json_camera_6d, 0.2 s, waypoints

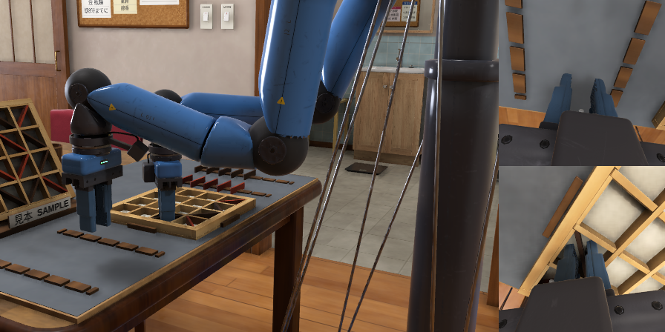R -170 104 1157, -2 97 23, -29 -22 93, 14. L -265 95 967, -2 97 23, 47 -20 86, 26. Base. Camera 1120, 1 -97 -23
{"right": {"position": [-0.170, 0.104, 1.157], "rotation": [-0.956, 0.050, -0.289, -0.293, -0.224, 0.930], "gripper": 0.014}, "left": {"position": [-0.265, 0.095, 0.967], "rotation": [-0.883, -0.122, 0.452, 0.468, -0.196, 0.862], "gripper": 0.026}, "base": [0.000, 0.000, 0.000]}

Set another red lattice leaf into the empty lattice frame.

{"right": {"position": [-0.169, 0.088, 1.154], "rotation": [-0.955, 0.051, -0.293, -0.297, -0.224, 0.928], "gripper": 0.014}, "left": {"position": [-0.265, 0.095, 0.967], "rotation": [-0.883, -0.122, 0.452, 0.468, -0.196, 0.862], "gripper": 0.026}, "base": [0.000, 0.000, 0.000]}
